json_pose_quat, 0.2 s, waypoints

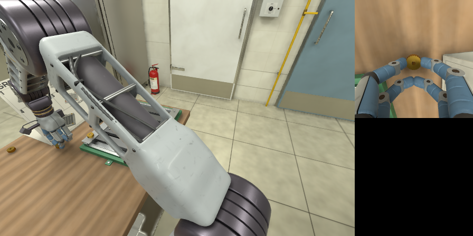R 955 103 35, 0 1 -100, 96 28 0, 19, tips 19 -18 146, 18 18 146, -18 5 141, -18 -6 142. Base. Camera 277 126 535, 53 -58 -62, -74 -67 0
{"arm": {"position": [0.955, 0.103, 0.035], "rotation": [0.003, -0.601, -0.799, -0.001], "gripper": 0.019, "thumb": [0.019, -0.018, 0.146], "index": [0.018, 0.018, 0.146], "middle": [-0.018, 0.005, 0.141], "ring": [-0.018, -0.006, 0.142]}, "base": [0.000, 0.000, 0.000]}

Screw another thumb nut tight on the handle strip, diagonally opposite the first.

{"arm": {"position": [0.952, 0.095, 0.077], "rotation": [0.003, -0.583, -0.812, -0.001], "gripper": 0.005, "thumb": [0.019, -0.005, 0.142], "index": [0.018, -0.001, 0.139], "middle": [-0.018, 0.001, 0.140], "ring": [-0.018, -0.001, 0.141]}}
